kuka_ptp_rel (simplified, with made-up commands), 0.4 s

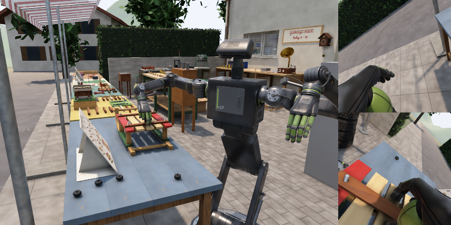R joints 79 113 -86 108 129 -69 -74, 268 -464 161, 1 1 -100, 50 86 1, 49, tips 15 12 124, 23 76 126, 6 76 125, -10 41 62, -21 39 57. L joints 19 83 15 121 86 -89 26, 382 384 311, 0 0 -100, -100 9 0, 96, tips 15 12 123, 21 -106 124, 4 -106 125, -13 -107 122, -28 -104 102. Torso joints 452. Base. Camera 1264 529 592, -75 -61 -25, -63 78 0

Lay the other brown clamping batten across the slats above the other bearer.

R: PTP_REL {A1 0.36, A2 0.09, A3 3.99, A4 0.19, A5 0.22, A6 -3.18, A7 2.84}
R: GRIP(29.7)
R: SET_thumb({thumb_x 1.0, thumb_y 19.6, thumb_z -2.1})
R: SET_index({index_x 0.2, index_y -7.7, index_z -1.9})
R: SET_middle({middle_x 0.0, middle_y -6.9, middle_z -2.0})
R: SET_ring({ring_x 0.1, ring_y -0.6, ring_z 1.1})
R: SET_little({little_x 1.1, little_y -0.7, little_z -1.0})
L: PTP_REL {A1 -0.05, A2 -0.14, A3 0.13, A4 -0.02, A5 -0.06, A6 -0.13, A7 -0.06}
